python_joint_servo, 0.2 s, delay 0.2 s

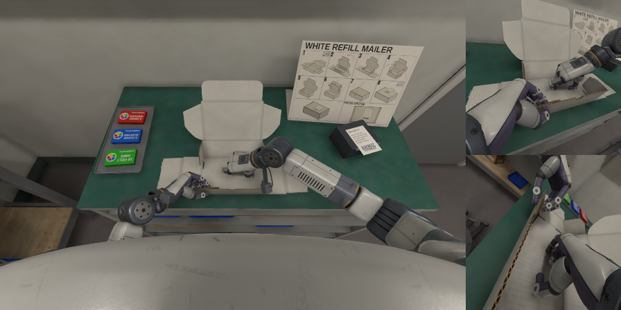R joints 24 28 -56 98 53 -55 -37, 426 -20 799, 9 0 -100, 14 99 1, 30, tips 16 16 107, 16 78 107, 6 44 74, -10 40 66, -22 39 59. L joints -27 13 -5 120 49 -48 9, 348 89 849, -2 -72 -70, -100 3 0, 6, tips 15 -38 122, 21 -57 124, 4 -60 124, -13 -57 122, -28 -59 110. Torso joints 791. Base. Head 0 60. Camera 114 0 1486, 50 0 -86, 0 -100 0
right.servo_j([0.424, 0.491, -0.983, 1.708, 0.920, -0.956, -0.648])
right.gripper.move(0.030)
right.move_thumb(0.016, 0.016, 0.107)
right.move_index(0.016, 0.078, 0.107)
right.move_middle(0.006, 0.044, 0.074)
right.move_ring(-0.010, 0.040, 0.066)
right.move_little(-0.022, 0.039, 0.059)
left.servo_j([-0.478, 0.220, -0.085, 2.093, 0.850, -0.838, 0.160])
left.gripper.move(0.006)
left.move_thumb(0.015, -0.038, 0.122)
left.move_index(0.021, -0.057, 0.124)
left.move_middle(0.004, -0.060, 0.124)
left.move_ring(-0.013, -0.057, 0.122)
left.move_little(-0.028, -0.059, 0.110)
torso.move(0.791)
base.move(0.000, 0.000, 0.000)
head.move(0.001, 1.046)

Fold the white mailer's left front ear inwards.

right.servo_j([0.422, 0.483, -0.990, 1.678, 0.919, -0.949, -0.659])
right.gripper.move(0.035)
right.move_thumb(0.018, 0.015, 0.107)
right.move_index(0.015, 0.085, 0.110)
right.move_middle(0.006, 0.044, 0.075)
right.move_little(-0.021, 0.039, 0.059)
left.servo_j([-0.457, 0.210, -0.093, 2.083, 0.835, -0.848, 0.171])
left.gripper.move(0.000)
left.move_thumb(0.016, -0.046, 0.120)
left.move_index(0.021, -0.052, 0.123)
left.move_middle(0.004, -0.057, 0.124)
left.move_ring(-0.013, -0.055, 0.122)
left.move_little(-0.028, -0.057, 0.110)
